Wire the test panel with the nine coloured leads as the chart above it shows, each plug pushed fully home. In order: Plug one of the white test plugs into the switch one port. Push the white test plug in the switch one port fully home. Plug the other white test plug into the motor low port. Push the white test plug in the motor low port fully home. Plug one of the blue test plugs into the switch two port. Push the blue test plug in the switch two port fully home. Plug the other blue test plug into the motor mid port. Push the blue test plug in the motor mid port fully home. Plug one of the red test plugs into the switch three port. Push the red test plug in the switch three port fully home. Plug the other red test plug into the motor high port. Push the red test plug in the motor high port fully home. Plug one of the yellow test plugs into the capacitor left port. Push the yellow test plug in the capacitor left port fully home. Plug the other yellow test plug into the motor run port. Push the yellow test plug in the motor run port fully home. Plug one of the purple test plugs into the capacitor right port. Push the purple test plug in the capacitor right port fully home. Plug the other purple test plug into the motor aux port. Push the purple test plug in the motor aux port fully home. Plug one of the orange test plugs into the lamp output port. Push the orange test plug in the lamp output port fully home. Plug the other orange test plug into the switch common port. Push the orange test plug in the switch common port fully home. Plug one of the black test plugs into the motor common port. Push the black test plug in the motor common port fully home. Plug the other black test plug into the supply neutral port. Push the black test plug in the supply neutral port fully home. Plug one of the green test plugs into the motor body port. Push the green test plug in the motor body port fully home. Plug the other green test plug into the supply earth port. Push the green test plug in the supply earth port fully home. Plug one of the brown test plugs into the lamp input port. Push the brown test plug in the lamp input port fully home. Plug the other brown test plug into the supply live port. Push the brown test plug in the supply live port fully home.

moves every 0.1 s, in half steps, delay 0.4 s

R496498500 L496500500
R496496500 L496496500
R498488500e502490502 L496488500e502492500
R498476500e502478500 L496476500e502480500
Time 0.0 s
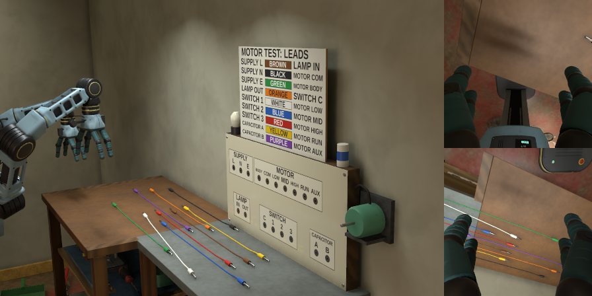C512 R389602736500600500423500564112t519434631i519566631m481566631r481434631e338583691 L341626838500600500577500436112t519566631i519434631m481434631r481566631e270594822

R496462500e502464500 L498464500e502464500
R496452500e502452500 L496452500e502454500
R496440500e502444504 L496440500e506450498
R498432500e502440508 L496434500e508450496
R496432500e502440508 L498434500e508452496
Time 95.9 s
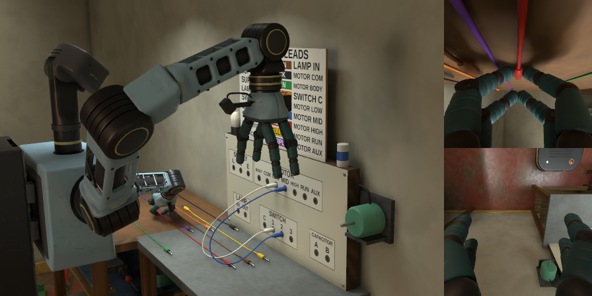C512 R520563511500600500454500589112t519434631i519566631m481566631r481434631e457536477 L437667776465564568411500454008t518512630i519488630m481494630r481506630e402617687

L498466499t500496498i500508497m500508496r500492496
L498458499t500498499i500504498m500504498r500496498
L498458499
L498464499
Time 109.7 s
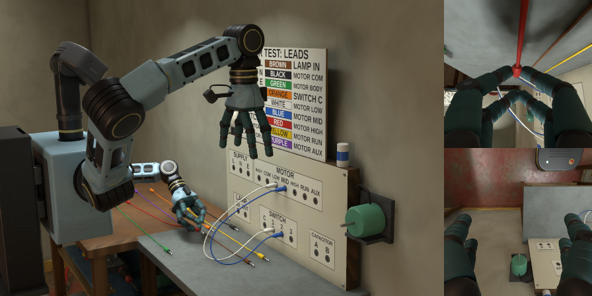C512 R511563550500600500454500589112t519434631i519566631m481566631r481434631e449536515 L477656700544564438582500558007t518510631i519487631m481494631r481507631e377619726

L537384405498442499500
L546384404498438499500
L556390404498432499500
L567396405498428499500
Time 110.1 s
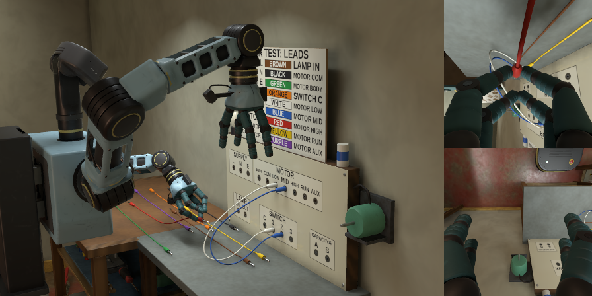C512 R511563550500600500454500589112t519434631i519566631m481566631r481434631e449536515 L480643690556566450567500574007t518510631i519487631m481494631r481507631e374615728

L580406408500424497500t500494498i500511496m500507497r500494497
L589418407500422497500t500493497i500512495m500508496r500492496
L593450410500424497500t500492497i500514494m500510495r500491496
L593486415500428497500t500491496i500515493m500511494r500489495
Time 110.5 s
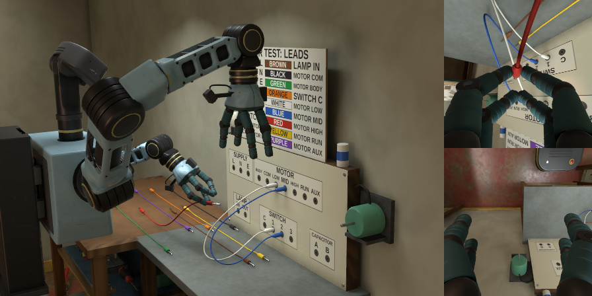C512 R511563550500600500454500589112t519434631i519566631m481566631r481434631e449536515 L489625675569566472537500593007t518510631i519487631m481494631r481507631e386615727

L583538430501436498500t500490496i500516493m500512494r500488494
L572582445501446498500i500517493m500513494r500487494
L563616457500456500500
L557634468500464500500
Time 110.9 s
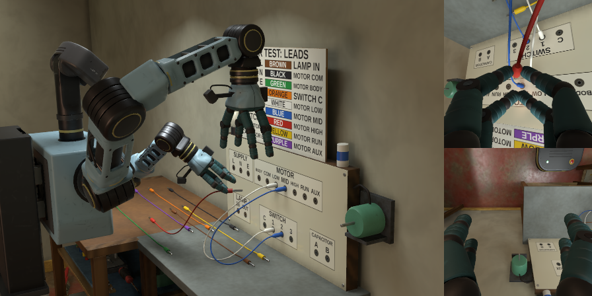C512 R512563550500600500454500589112t519434631i519566631m481566631r481434631e449536515 L504613661575566504495500600007t518510631i519487631m481495630r481507630e419615714

L553638473500470500500
L551632479500474500500
L550610490502480501500t500489495i500516493
L548582504499486502500
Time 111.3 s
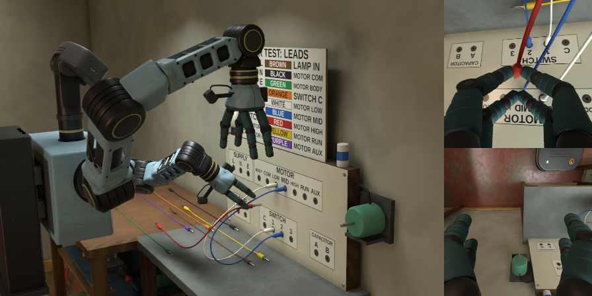C512 R512563549500600500454500589112t519434631i519566631m481566631r481434631e449536515 L517626652571565526465500594006t518510631i519488631m481495630r481506630e434616696

L546554515499492502500
L541536522
L533522520
L522514517
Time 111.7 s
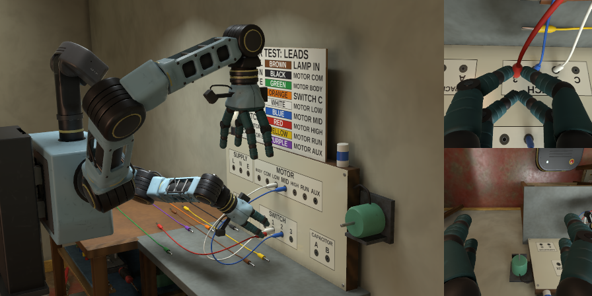C512 R512563549500600500454500589112t519434631i519566631m481566631r481434631e449536515 L527646649566565537451500587006t518510631i519488631m481495630r481506630e437620684

hold
Lt501491496i500514494m500510495r500490495
Lt501494497i500509496m500506497r500494497
L498502503t500494498i500508497m500504498r500495498
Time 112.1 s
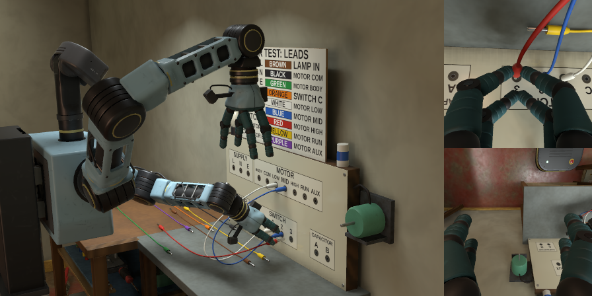C512 R512563549500600500454500589112t519434631i519566631m481566631r481434631e449536515 L534651651565565539449500586006t518510631i519488631m481495630r481506630e439619679

Li500508497r500495498
hold
Lt500494498
hold
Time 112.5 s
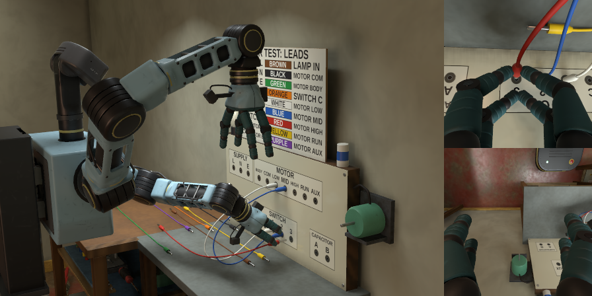C512 R511563549500600500454500589112t519434631i519566631m481566631r481434631e449536515 L535652652565566538449500586007t519510631i519487631m481495631r481507630e439619678

L505498506500502500500
L512498511499504502500
L516498515499504502500
L518500516
L520498513500502500500
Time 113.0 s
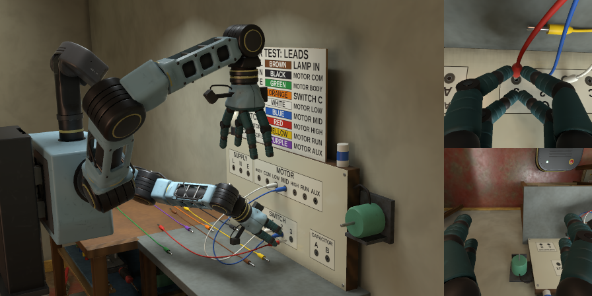C512 R512563549500600500454500589112t519434631i519566631m481566631r481434631e449536515 L535652652565566538449500586007t518510631i519487631m481494631r481507630e439619678

L519498512
L514498508503500492500
L506498505507500488500t500496498i500506498m500504498r500496498
L500500503507500488500t500499499i500502499m500501499r500499499
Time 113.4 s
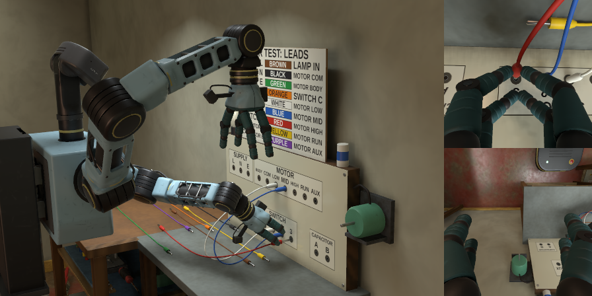C512 R512563549500600500454500589112t519434631i519566631m481566631r481434631e449536515 L538652654565567537451500587007t518510631i519487631m481494631r481507630e439618678

Lt500502500i500498500m500499500r500501500
Lt500504500i500496500m500497500r500503500
L500500500t500506500i500494500m500495500r500505500
Lt500509500i500492500m500489500r500510500
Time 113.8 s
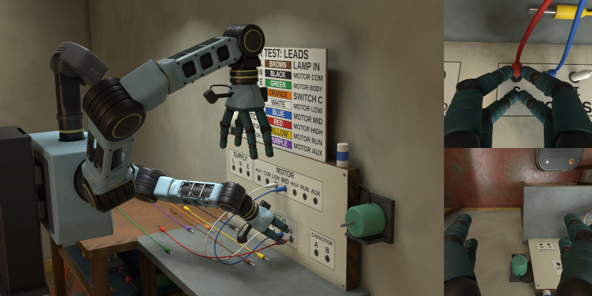C512 R512563549500600500454500589112t519434631i519566631m481566631r481434631e449536515 L541652656567564538451500587006t518509631i519487631m481494631r481507630e440617677

Lt500506500i500497500m500490500
hold
Lm500496500
Lr500502500
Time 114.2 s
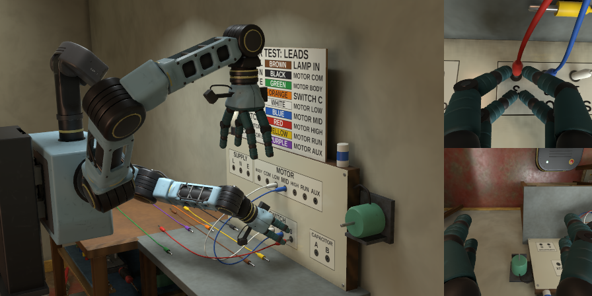C512 R512563549500600500454500589112t519434631i519566631m481566631r481434631e449536515 L541652656569561539451500587013t518513631i519484631m481491631r481510630e440618678

hold
L494500498503502492500
L491502496508504483500
L485504493514504475500
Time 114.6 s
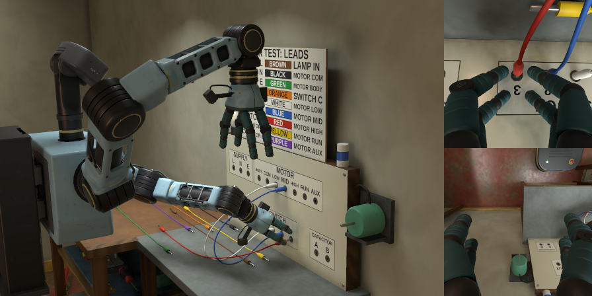C512 R511563549500600500454500589112t519434631i519566631m481566631r481434631e449536515 L541652656569561539451500587022t518519631i519481631m481481631r481518631e440618677

L480506493516504469500
L478506489516504469500
L482502491513504473500
L488502493509502482500
L492500497
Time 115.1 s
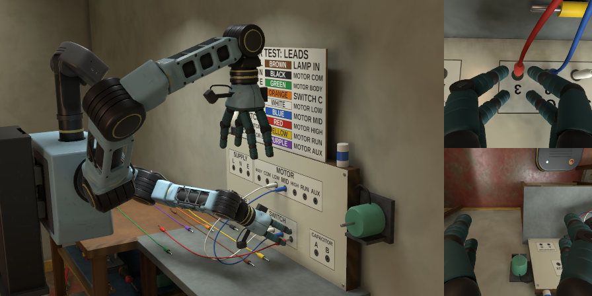C512 R512563549500600500454500589112t519434631i519566631m481566631r481434631e449536515 L540652655573555540452500588022t518519631i519481631m481481631r481519631e438620679

hold
hold
hold
hold
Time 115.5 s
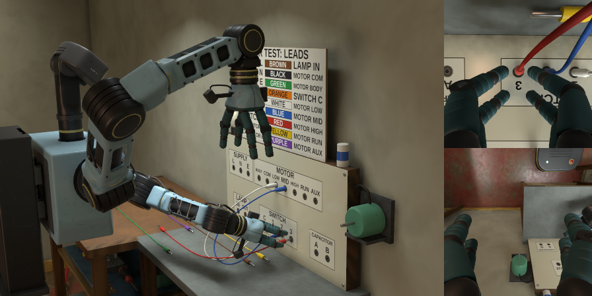C512 R511563549500600500454500589112t519434631i519566631m481566631r481434631e449536515 L538653654582539542454500589022t518519631i519481631m481481631r481519631e436623681

L496498502
L496498505
hold
hold
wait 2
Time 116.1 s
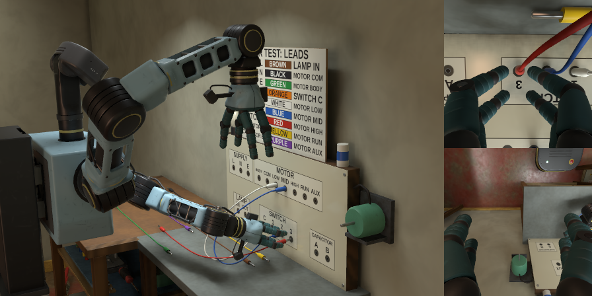C512 R512563549500600500454500589112t519434631i519566631m481566631r481434631e449536515 L538653653582538543454500589022t518519631i519481631m481481631r481519631e435624681

L493502500503500492500t500495500i500505500m500504500r500496500
L488506499508500486500
L488506499509500482500t500495500i500505500m500504500
L490504500509500482500t500495500i500505500m500504500r500496500
L493500500508500483500t500495500i500505500m500504500r500496500
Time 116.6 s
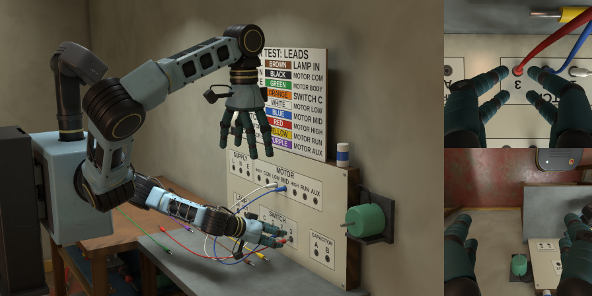C512 R512563549500600500454500589112t519434631i519566631m481566631r481434631e449536515 L538653654582538543454500589022t518519631i519481631m481481631r481519631e435624681

L494500498507500488500t500495500i500505500m500504500
L496500499506502489500t500495500i500503500m500504500r500496500
Lt500501500i500500499m500504501r500496501
Li500500499m500504500
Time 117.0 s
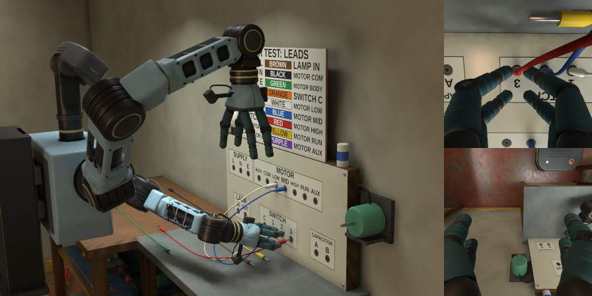C512 R511563549500600500454500589112t519434631i519566631m481566631r481434631e449536515 L536654654585529544454500589011t518513631i519486631m481485631r481515631e434625681

L497498500501500498500t500501499m500505500r500496500
Lm500505500r500494500
Lt500489495i500515493m500514493r500486493
Lt500480490i500529484m500526483r500473483
